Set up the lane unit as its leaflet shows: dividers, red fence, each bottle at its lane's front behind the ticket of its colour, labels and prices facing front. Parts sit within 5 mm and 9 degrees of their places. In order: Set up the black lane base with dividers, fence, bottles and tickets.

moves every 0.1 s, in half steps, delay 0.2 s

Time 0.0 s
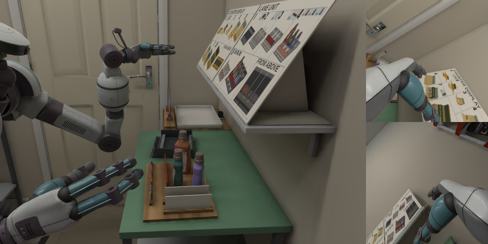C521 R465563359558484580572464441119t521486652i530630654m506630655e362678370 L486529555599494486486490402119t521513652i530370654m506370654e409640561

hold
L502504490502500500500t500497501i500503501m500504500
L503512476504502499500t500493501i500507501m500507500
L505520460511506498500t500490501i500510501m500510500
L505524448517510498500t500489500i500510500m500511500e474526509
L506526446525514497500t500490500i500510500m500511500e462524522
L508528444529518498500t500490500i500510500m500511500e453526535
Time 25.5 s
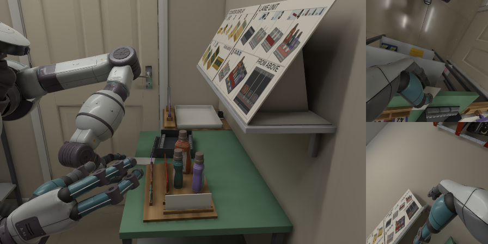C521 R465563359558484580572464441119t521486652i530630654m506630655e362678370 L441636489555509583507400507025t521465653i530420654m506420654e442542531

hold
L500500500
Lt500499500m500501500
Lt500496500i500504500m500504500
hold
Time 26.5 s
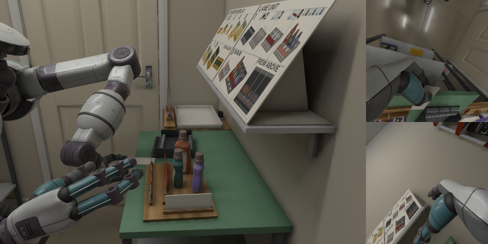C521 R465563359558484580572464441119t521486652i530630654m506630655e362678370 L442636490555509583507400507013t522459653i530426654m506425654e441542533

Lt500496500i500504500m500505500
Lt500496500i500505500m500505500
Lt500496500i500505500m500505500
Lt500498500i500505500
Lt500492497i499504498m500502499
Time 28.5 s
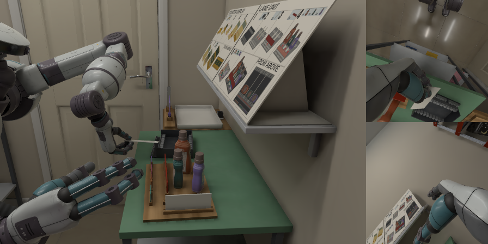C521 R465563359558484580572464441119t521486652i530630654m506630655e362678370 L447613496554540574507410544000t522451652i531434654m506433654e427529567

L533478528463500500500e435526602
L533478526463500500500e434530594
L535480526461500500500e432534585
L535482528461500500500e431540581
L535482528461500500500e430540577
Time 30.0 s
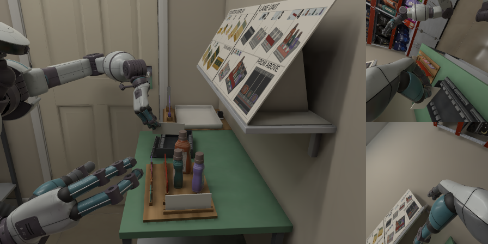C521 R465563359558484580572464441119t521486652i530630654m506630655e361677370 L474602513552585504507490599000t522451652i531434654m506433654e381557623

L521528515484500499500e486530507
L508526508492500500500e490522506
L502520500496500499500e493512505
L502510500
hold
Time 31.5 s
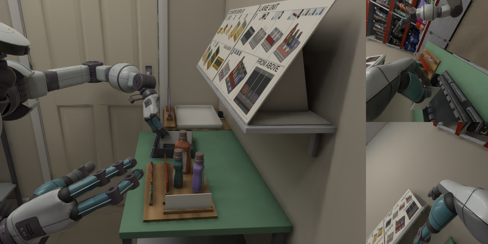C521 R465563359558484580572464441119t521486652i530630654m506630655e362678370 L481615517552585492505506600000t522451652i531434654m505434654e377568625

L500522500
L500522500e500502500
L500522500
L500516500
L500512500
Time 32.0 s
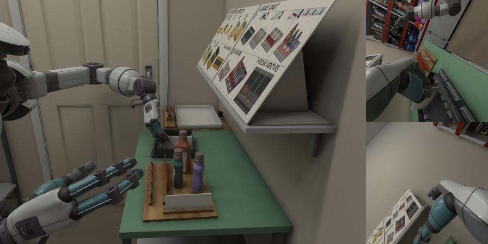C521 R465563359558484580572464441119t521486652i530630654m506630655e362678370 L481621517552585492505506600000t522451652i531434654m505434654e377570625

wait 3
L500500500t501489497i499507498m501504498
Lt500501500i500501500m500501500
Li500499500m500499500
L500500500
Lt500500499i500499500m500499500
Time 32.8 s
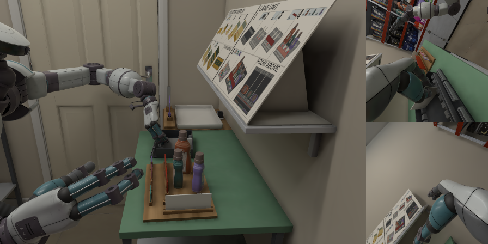C521 R465563359558484580572464441119t521486652i530630654m506630655e362678370 L481623517553585492506506600000t522452653i531433654m506433654e377571625

Li500499500m500499500
Lt500504500i500495500m500495500
Lt500506501i500494500m500493500
Lt500505501i499495500
L500492500i499497500
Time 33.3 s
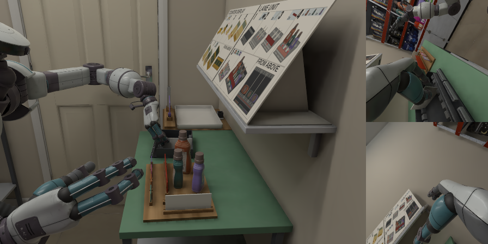C521 R465563359558484580572464441119t521486652i530630654m506630655e362678370 L481623517553585492505506600006t522456652i531430654m505429654e377571625

L500476500i499497500m500498500
L501458494t500501500
L502444480e516474491
L504440456e532466485
L508442426500498502500e553464473
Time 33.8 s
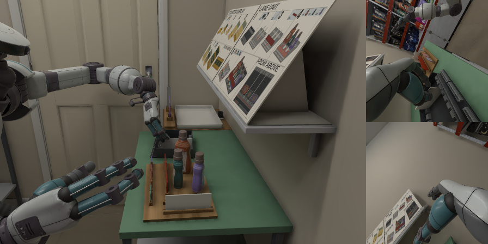C521 R465563359558484580572464441119t521486652i530630654m506630655e362678370 L481617516553585492505506600015t522460653i530424654m505424654e377570625

L510450406e570468460
L514452397500498502500e576464453
L514456397500498502500e577464447
L515460395500498502500e579462439
L515462393500498502500e578466435
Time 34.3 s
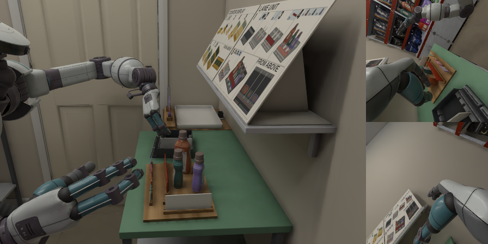C521 R465563359558484580572464441119t521486652i530630654m506630655e362678370 L484603496551586493504506600016t522460653i530424654m505424655e391561617

L518466391498498502500e574468432
L521470394498498502500e574470424
L524472393498498502500e571470421
L526476393500498502500e570476415
L528484391500498502500e567476410
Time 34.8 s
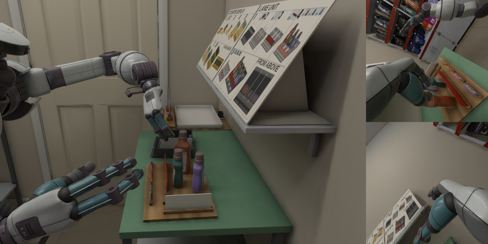C521 R465563359558484580572464441119t521486652i530630654m506630655e362678370 L488594469549587493502507600016t522460653i530424654m505424655e411552600

L530492392e561480411
L532504392498498502500e557490410
L531518394e556504406
L533536399498496502500e551514407
L533548405e544518413
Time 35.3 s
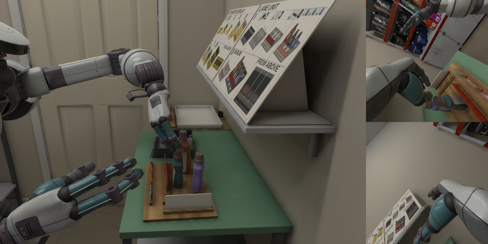C521 R465563359558484580572464441119t521486652i530630654m506630655e362677370 L496592441547588494499507600016t522460653i530424654m505424655e427546576

L531552413498498500500e539524416
L526560426e532532427
L521562443498498500500e525536444
L514554464e513528468
L505542485
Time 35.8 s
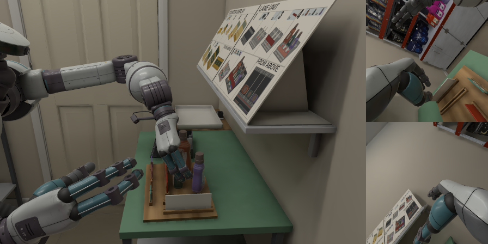C521 R465563359558484580572464441119t521486652i530630654m506630655e362678370 L503605418546589494497508600016t522460653i530424654m505424655e438551554

L503526497
L502516500
L500508500
hold
hold
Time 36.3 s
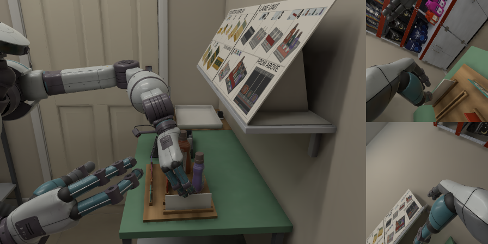C521 R465563359558484580572464441119t521486652i530630654m506630655e362678370 L504613415546589494497508600016t522460653i530424654m505424655e440556549

hold
L503508505498500502500
L505516507494498501500
L506526510490498500500
L506532510490498498500
L505536507492500498500
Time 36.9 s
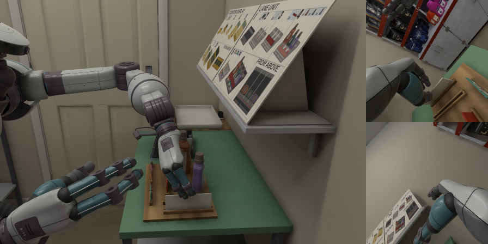C521 R465563359558484580572464441119t521486652i530630654m506630655e362678370 L504615415546589492496511599016t522460653i530424654m505424655e440558550

L502534502496500499500
L500526500e500510502
L500520500
L500510500
hold
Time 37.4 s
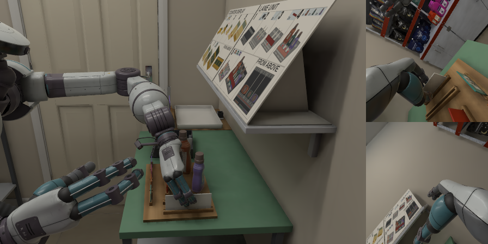C521 R465563359558484580572464441119t521486652i530630654m506630655e362678370 L505623416546588488496516599016t522460653i530424654m505424655e439565553

hold
Lt500498500m500502500
Lt500495500i500504500m500505500
hold
Lt500495500m500505500
Lt500496500i500504500m500505500
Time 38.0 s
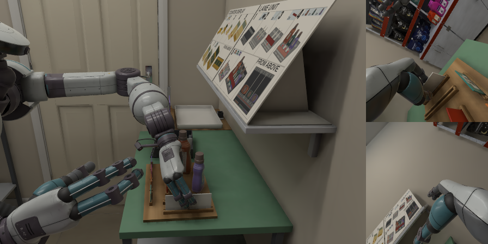C521 R465563359558484580572464441119t521486652i530630654m506630655e362678370 L505624416546588488496515599011t522457653i530425654m505427655e440566553

Lt500496500i500504500m500505500
Lt499496500i500504500m500505500
Lt499496500i500504500m500501499
Lt500501500i500504500
Lt500494498i500502499m501504498
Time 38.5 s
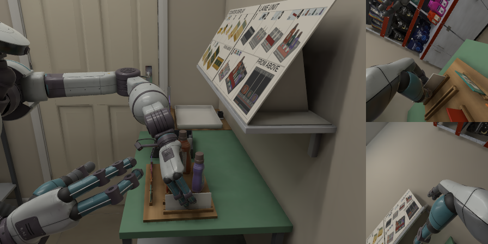C521 R465563359558484580572464441119t521486652i530630654m506630655e362678370 L505624416546588488496515599000t522452654i530431655m505432655e440566553

Lt501486495i500507497m501507498
Lt502477491i499512494m501509496
L500498500t503476491i499514494m501509496
L500488500
L498472502
L489454506m500509496
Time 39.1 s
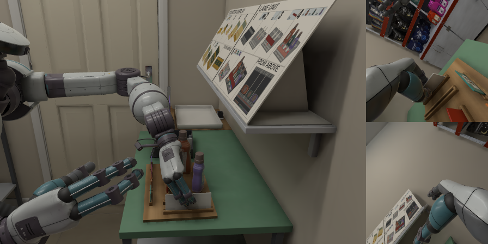C521 R465563359558484580572464441119t521486652i530630654m506630655e362678370 L505624416546588488496515599000t522450653i529433654m506433655e440566553

L475446513t502478491
L451446528e482460543
L429452544502502500500
L414464557502504500500
L409474562502504500500
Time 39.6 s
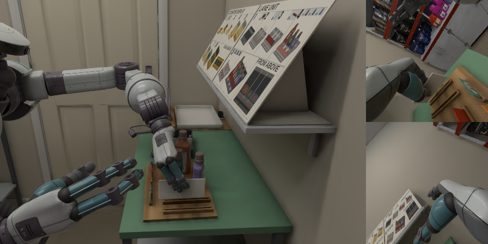C521 R465563359558484580572464441119t521486652i530630654m506630655e362678370 L498612420547588488496515599000t522450653i529432654m506433655e438560558

L411488569503504503500e458482579
L418492576e451480583
L428494587503504503500
L440498595
L460498606502504502500e428496593
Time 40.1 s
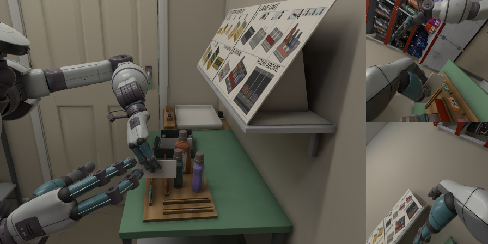C521 R465563359558484580572464441119t521486652i530630654m506630655e362677370 L477607438547588488499514599000t522450653i529432654m506434655e428554578

L479498612503504503500e425496588
L497494614e425496580
L510496613503502503500e426506574
L520494613502504500500e426508568
L527494612502504500500
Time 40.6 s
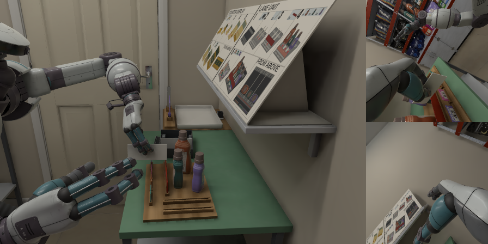C521 R465563359558484580572464441119t521486652i530630654m506630655e362678370 L470606465546588489501512599000t522450653i529432654m506434655e410553601

L533496612503502503500
L537496611503502503500e446522541
L540498609e449520536
L541500609502504500500e454522531
L544500608504504501500e464518523
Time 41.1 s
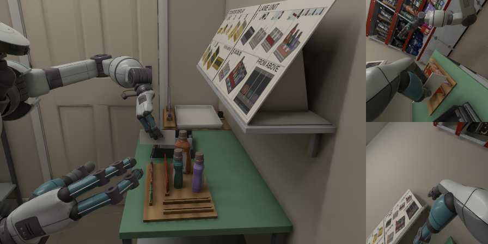C521 R465563359558484580572464441119t521486652i530630654m506630655e362678370 L477604493545588489505510599000t522450653i529432654m506434655e393558616

L544504606e469514518
L545504602504502501500
L542508597
L537518584
L529524564502500500500e490512506
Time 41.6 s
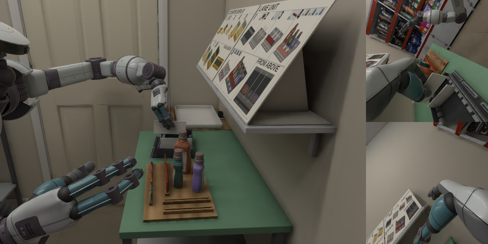C521 R465563359558484580572464441119t521486652i530630654m506630655e361677370 L488605520545589489508509599000t522450653i529432654m506434655e383563622

L519526537
L508524518
L503516505
L500510502
L500504500
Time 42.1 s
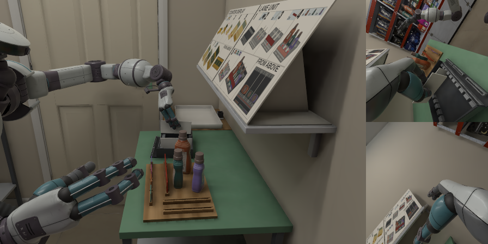C521 R465563359558484580572464441119t521486652i530630654m506630655e362678370 L493610532544589489508508599000t522450653i529432654m506434655e381567623

hold
hold
L500504500505502497500
L500508500507504495500
L500512498509504496500
L500512498509504498500
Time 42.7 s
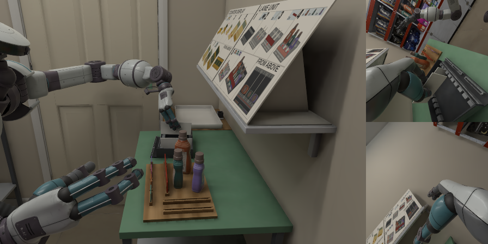C521 R465563359558484580572464441119t521486652i530630654m506630655e362678370 L494612532545589490508507599000t522450653i529432654m506434655e381567623

L502520498
L504526499502500498500
L504530499e502506498
L504524499e502504498
L502520500e502504498
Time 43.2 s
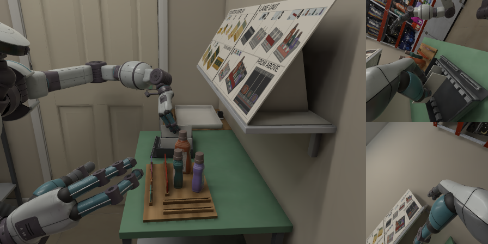C521 R465563359558484580572464441119t521486652i530630654m506630655e362678370 L494616532547588494511501599000t522450653i529432654m506434655e382568622

L502522502
L502522502
L500522502
L500518500
L500514500
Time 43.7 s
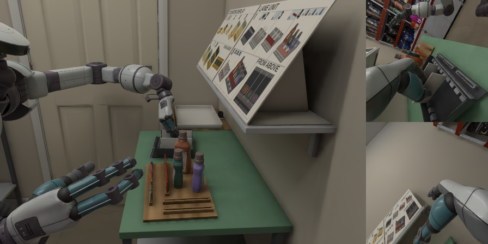C521 R465563359558484580572464441119t521486652i530630654m506630655e362678370 L494622532547588494511501599000t522450653i529432654m506434655e383570622

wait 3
Lt502483494i500510496m501506497
L500500500t501494498i500503499m500502499
Lt500501500i500499500m500499500
hold
Li500499500m500499500
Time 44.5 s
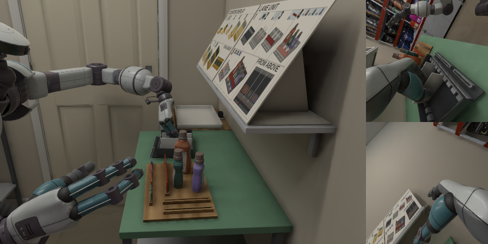C521 R465563359558484580572464441119t521486652i530630654m506630655e362678370 L494624532547588494511501599000t522451653i530432654m506433655e382571622

Lt500501500m500499500
Lt500503500i500497500m500497500
Lt500507500i500493500m500492500
L502492500m500494500
L500478500t500504500i500497500
L500462500t500501500i500501500
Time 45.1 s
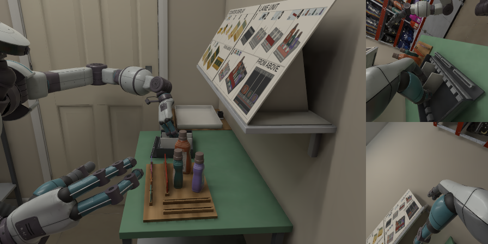C521 R465563359558484580572464441119t521486652i530630654m506630655e362678370 L494625532547588494511501599010t521457653i530426654m506427655e382571622

L498452500e500476500
L500448500e500474500
L500452500e502478498
L500468500
hold
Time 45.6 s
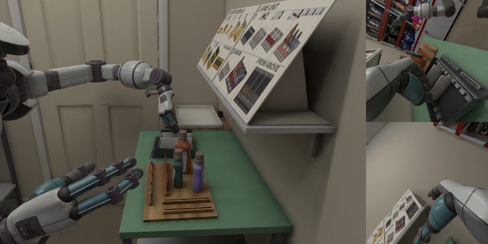C521 R465563359558484580572464441119t521486652i530630654m506630655e362677370 L494614532547588494511501599014t521459653i530425654m506425655e382567622

hold
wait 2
Lt500502500i500496501m500501499
Lt499514503i499482504m501511489
Lt500532503i496466503m502522468
Lt501541500i494455498m502519451
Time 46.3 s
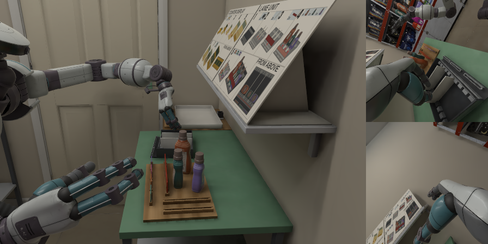C521 R465563359558484580572464441119t521486652i530630654m506630655e362678370 L494611532547588494511501599014t521459653i530425654m506425655e383565622

Lt501539496i493465495m502509457
Lt500526495i496479495m501499471
hold
hold
Lt500502500
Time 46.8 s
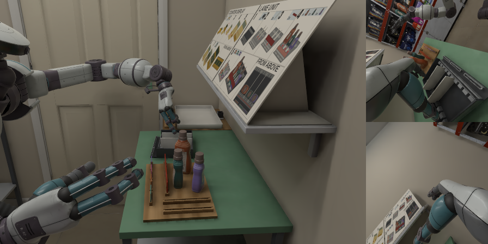C521 R465563359558484580572464441119t521486652i530630654m506630655e362678370 L494611532547588494511501599078t522508653i522373654m508447598e383565622

hold
hold
hold
hold
hold
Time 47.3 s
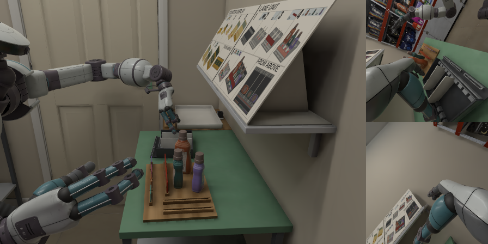C521 R465563359558484580572464441119t521486652i530630654m506630655e362678370 L494611532547588494511501599085t521514652i522371653m509446593e383565622

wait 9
L496494483498498500500t500498501i499509502
L489490465498494502500t500495502i499512502
L484486451496484501500t500491501i500514501
L483484447493476503500t500490501i500511500e498476502
L483484447491468502500t500490500i500510500
L485484448491464502500t500490500i500510500
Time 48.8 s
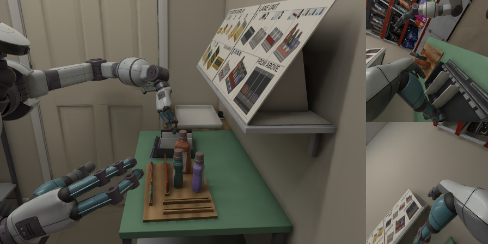C521 R465563359558484580572464441119t521486652i530630654m506630655e362678370 L492609525547588496503503600071t522506653i522385655m509446593e383564622

L484484449489462502500t500489500i500511500
L484484449489462504500t500489500i500511500
L484486449489462504500t500489500i500511500
L485486448489462504500t500490500i501511500
L485486448489462502500t500490500i501511500
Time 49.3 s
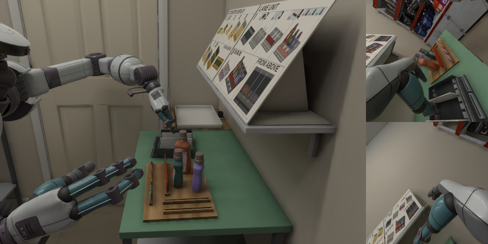C521 R465563359558484580572464441119t521486652i530630654m506630655e362678369 L488605512544590504471510595046t522490653i521402655m509446593e384557621

L485484448489460502500t500490500i501511500e531484478
L485486448489460502500t500490500i501511500
L487486448489460504500t500490500i501511500
L487488448489462504500t500489500i501505500
L489486448489460504500t500489500i501504500
